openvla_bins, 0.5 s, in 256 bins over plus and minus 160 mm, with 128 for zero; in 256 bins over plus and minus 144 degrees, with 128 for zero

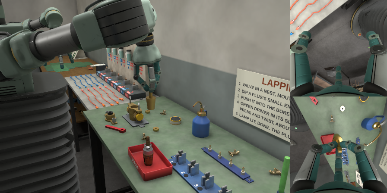R 18 -31 840, 13 91 39, 95 0 -31, 6, tips 0 -12 146, 10 6 146, -9 5 146. L -455 -176 1308, 2 95 32, 43 28 -86, 142, tips 0 82 147, 71 -41 147, -71 -41 147. Base. Camera 468, -3 -95 -32

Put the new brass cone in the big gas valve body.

98 102 221 128 120 126 16 128 128 128 128 128 128 128 128 128 128 128 129 128 128 128 255 128 128 128 128 128 128 128 128 128 128 128 128
